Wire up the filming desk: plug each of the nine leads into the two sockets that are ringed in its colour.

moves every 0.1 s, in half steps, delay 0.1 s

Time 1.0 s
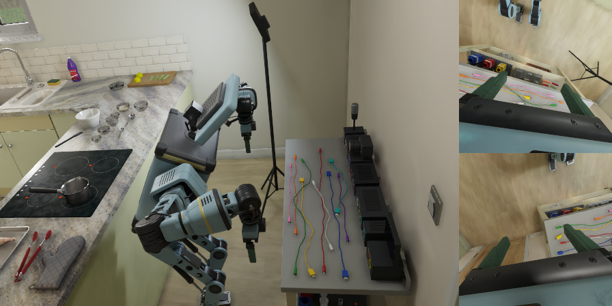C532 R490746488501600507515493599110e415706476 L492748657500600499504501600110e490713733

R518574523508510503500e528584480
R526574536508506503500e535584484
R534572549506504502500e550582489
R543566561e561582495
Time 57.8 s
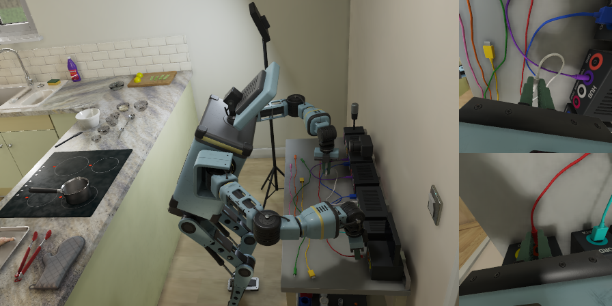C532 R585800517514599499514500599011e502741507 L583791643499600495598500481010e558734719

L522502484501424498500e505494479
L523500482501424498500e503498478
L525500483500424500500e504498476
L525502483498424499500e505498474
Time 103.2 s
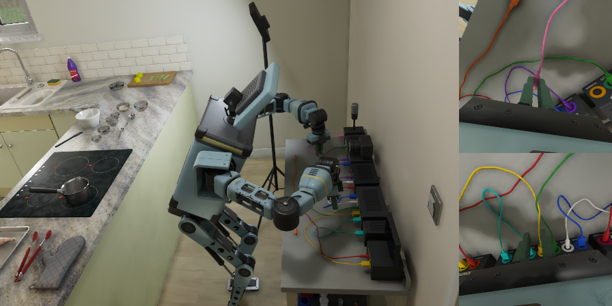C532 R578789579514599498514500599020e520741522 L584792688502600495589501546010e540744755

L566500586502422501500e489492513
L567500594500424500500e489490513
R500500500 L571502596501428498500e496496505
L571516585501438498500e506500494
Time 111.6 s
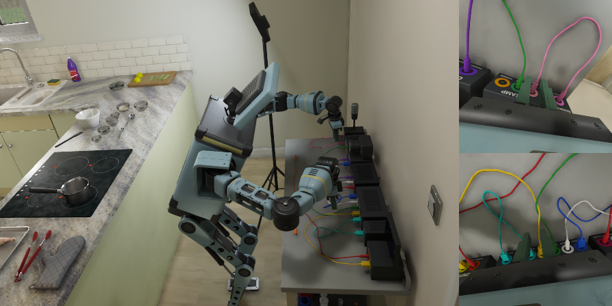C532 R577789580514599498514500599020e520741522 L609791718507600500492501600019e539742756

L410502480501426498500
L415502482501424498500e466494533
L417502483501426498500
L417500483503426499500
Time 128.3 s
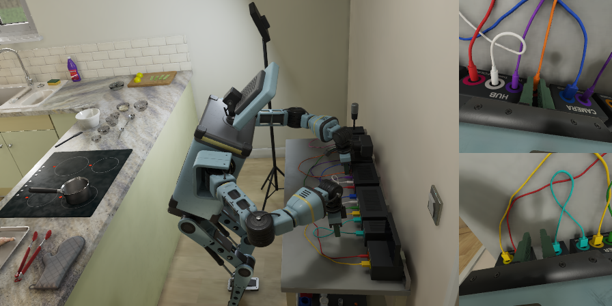C532 R571789539514599498514500599020e496739503 L609800651512599498513500599011e557749714

L529502495498500493500
L532502494497500491500
L532504494496500486500
L534504494495500484500
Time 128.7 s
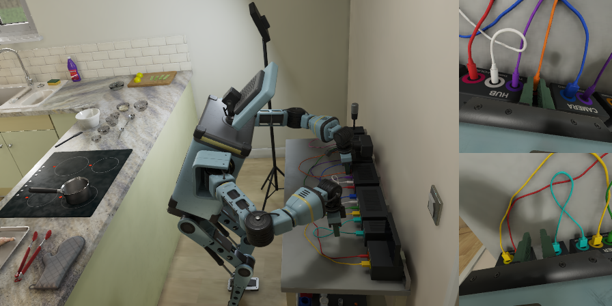C532 R571788539514599498514500599020e496739503 L610800651512599498513500599011e557749713

L532504494495500484500
L523502495497500491500
L514502496497500497500
L508500496498500499500
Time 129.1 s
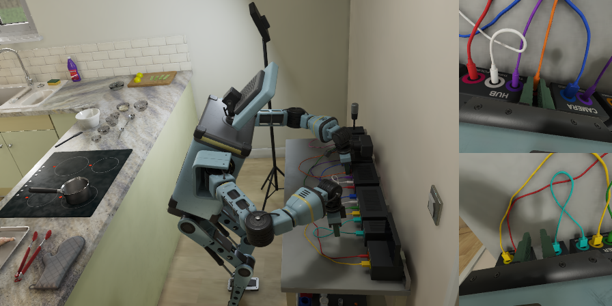C532 R571788539514599498514500599020e496739503 L610800651515599498513500599011e557749715

L503500497498502499500
L501500496498502499500
hold
hold
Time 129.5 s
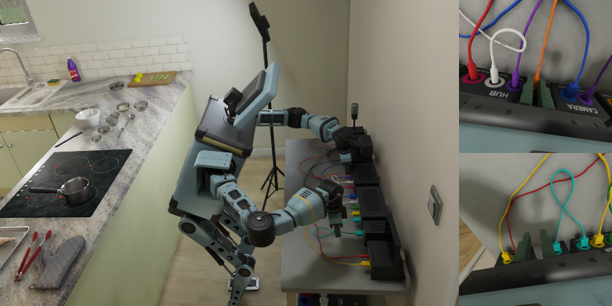C532 R572789539514599498514500599020e496739503 L610800651514599498513500599011e557749715

L501500496500500500510
L501500496500500500508
hold
hold
L495490503
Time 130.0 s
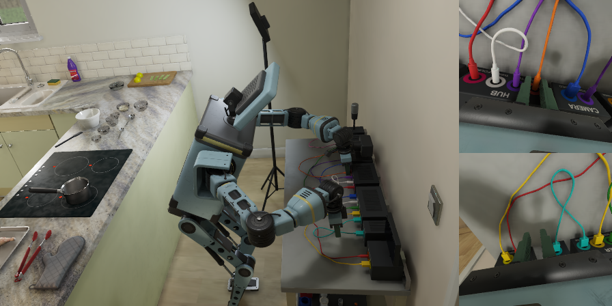C532 R572789539514599498514500599020e496739503 L610800651514599498513500599019e557749715

L489470502e500482513
L462454506e499476529
L423452510e492484550
L406466515499498502500e488494555
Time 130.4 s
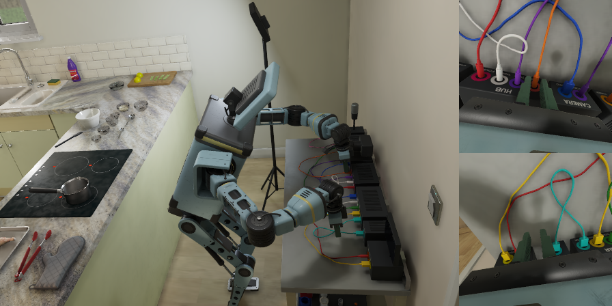C532 R572789539514599499514500599020e496739503 L606794651514599498513501599019e557746718

L418480512
L442492508
L472498503
hold
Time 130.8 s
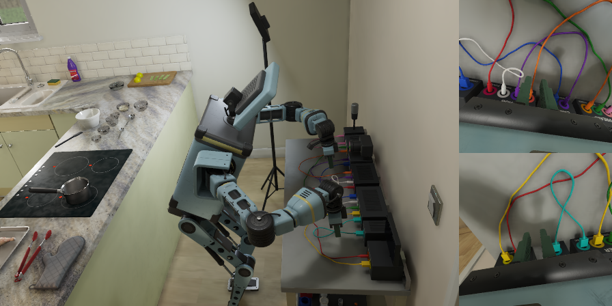C532 R572789539514599499514500599020e496739503 L589789654514599497513501599019e554745727

hold
hold
hold
hold
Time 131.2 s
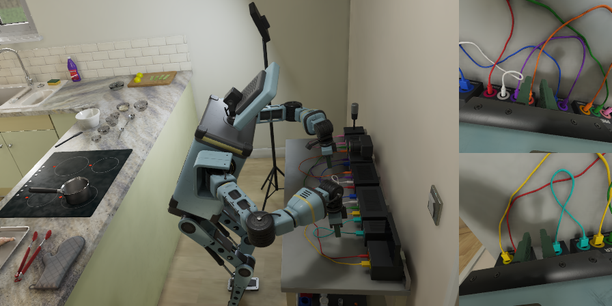C532 R572789539514599498514500599020e496739503 L588789654513599498513501599019e554746728

hold
hold
hold
hold
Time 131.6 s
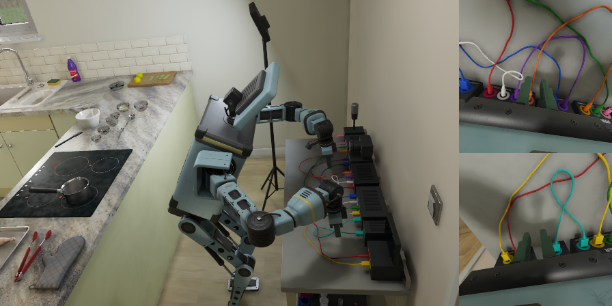C532 R572789539514599498514500599020e496739503 L588789654513599498513501599019e554746728

hold
hold
hold
hold
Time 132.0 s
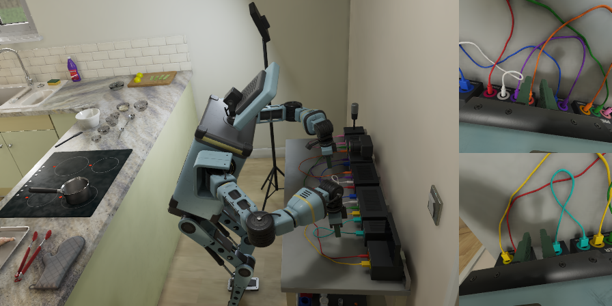C532 R572789539514599498514500599020e496739503 L588789654513599498513501599019e554746728

done
